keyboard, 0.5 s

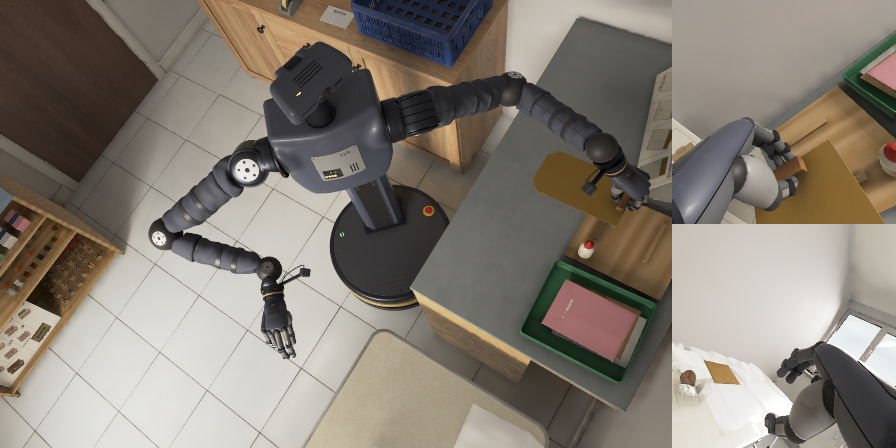R -503 1445 236, 12 71 -70, 12 -71 -70, 46, tips 15 16 124, 24 77 125, 6 78 125, -10 40 66, -21 39 60. L 407 1502 594, -1 100 0, -84 -1 55, 15, tips 15 -32 124, 24 -62 125, 7 -62 125, -10 -43 56, -22 -41 51. Base. Camera 2454, -23 90 37, 97 25 0

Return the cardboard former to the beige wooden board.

R> f49 x1 L> a1 f49 x15
